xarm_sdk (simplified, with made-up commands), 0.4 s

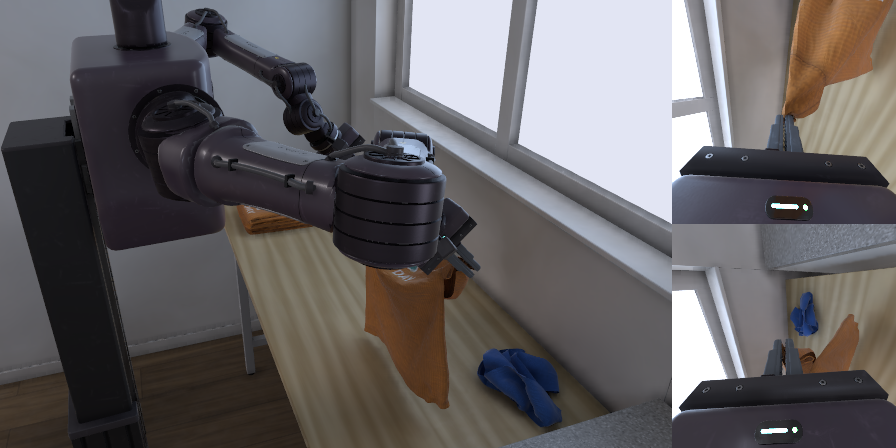R 501 -226 392, 68 -2 -74, -74 1 -68, 5. L 507 206 392, 68 -2 -73, -73 2 -68, 2. Base. Camera -2 -911 892, 32 83 -45, 93 -37 -1
right.set_servo_cartesian([500.8, -225.7, 392.0, -137.4, -0.2, -91.2])
right.set_gripper_position(35)
left.set_servo_cartesian([506.7, 206.0, 392.0, -137.1, 0.0, -91.3])
left.set_gripper_position(15)
base.move(0.0, 0.0, 0.0)

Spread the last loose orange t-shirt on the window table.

right.set_servo_cartesian([514.5, -227.5, 458.7, -130.7, -0.1, -91.6])
right.set_gripper_position(45)
left.set_servo_cartesian([519.9, 235.8, 458.8, -130.7, 0.1, -91.4])
left.set_gripper_position(1)
